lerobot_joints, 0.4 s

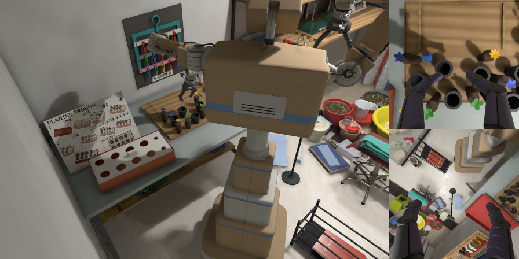R joints 153 33 -113 115 -83 52 74, 292 -251 528, 0 0 -100, 0 100 0, 126, tips 0 -74 146, 0 74 147. L joints 84 64 -120 115 -63 -36 -75, 312 461 145, 19 28 -94, 82 -57 0, 46, tips 0 32 146, 0 -31 147. Torso joints 659. Base. Camera -996 -69 1127, 70 27 -66, 31 -95 -5
{"right_j1.pos": 153.2, "right_j2.pos": 33.0, "right_j3.pos": -112.7, "right_j4.pos": 115.2, "right_j5.pos": -83.2, "right_j6.pos": 52.5, "right_j7.pos": 74.5, "right_grip.pos": 100, "right_thumb_x.pos": 0.0, "right_thumb_y.pos": -74.4, "right_thumb_z.pos": 146.1, "right_index_x.pos": 0.0, "right_index_y.pos": 73.7, "right_index_z.pos": 146.7, "left_j1.pos": 84.0, "left_j2.pos": 63.5, "left_j3.pos": -119.8, "left_j4.pos": 114.8, "left_j5.pos": -63.4, "left_j6.pos": -35.7, "left_j7.pos": -75.2, "left_grip.pos": 36, "left_thumb_x.pos": 0.0, "left_thumb_y.pos": 31.6, "left_thumb_z.pos": 146.3, "left_index_x.pos": 0.0, "left_index_y.pos": -30.8, "left_index_z.pos": 146.7, "t1.pos": 659.1, "forward.pos": 0.0, "left.pos": 0.0, "turn_left.pos": 0.0}

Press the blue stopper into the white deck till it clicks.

{"right_j1.pos": 153.3, "right_j2.pos": 32.9, "right_j3.pos": -112.8, "right_j4.pos": 115.1, "right_j5.pos": -83.3, "right_j6.pos": 52.6, "right_j7.pos": 74.4, "right_grip.pos": 100, "right_thumb_x.pos": 0.0, "right_thumb_y.pos": -74.4, "right_thumb_z.pos": 146.1, "right_index_x.pos": 0.0, "right_index_y.pos": 73.6, "right_index_z.pos": 146.8, "left_j1.pos": 85.2, "left_j2.pos": 61.7, "left_j3.pos": -120.7, "left_j4.pos": 110.5, "left_j5.pos": -67.7, "left_j6.pos": -30.7, "left_j7.pos": -58.3, "left_grip.pos": 37, "left_thumb_x.pos": 0.0, "left_thumb_y.pos": 31.9, "left_thumb_z.pos": 146.3, "left_index_x.pos": 0.0, "left_index_y.pos": -31.2, "left_index_z.pos": 146.8, "t1.pos": 658.6, "forward.pos": 0.0, "left.pos": 0.0, "turn_left.pos": 0.0}
